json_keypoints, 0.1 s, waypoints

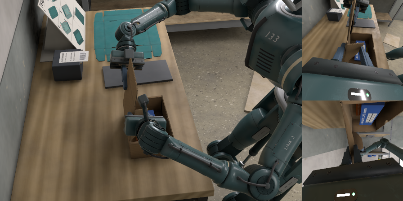R 545 -21 164, 5 90 -43, -98 -5 -20, 8. L 525 129 161, 10 -90 -42, -98 -3 -19, 44. Base. Camera 586 1024 970, -8 -76 -64, -99 12 -2
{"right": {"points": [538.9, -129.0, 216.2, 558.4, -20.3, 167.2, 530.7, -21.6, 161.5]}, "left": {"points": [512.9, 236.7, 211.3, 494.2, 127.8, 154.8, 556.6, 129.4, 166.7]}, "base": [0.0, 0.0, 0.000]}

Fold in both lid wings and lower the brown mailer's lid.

{"right": {"points": [519.6, -129.7, 208.9, 544.8, -21.3, 162.4, 522.1, -22.1, 154.5]}, "left": {"points": [497.2, 237.1, 206.2, 485.7, 128.0, 148.3, 545.6, 129.7, 167.2]}, "base": [-0.6, -0.2, 0.000]}
